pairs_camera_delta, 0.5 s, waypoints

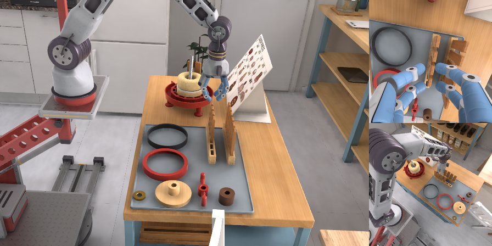R 105 -104 1408, -6 84 53, 98 -6 19, 16, tips 18 -16 147, 18 16 147, -18 16 146, -18 -16 146. Base. Camera 859, 5 -85 -53

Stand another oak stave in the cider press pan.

position x=+1 y=+78 z=-34 rotation rx=-0.7 ry=+9.6 rz=+6.1 grip=+1 thumb thumb_x=+0 thumb_y=+1 thumb_z=-1 index index_x=+0 index_y=+0 index_z=-1 middle middle_x=+0 middle_y=+0 middle_z=+0 ring ring_x=+0 ring_y=+0 ring_z=+0 | base forward=+0 left=+0 turn_left=+0.0
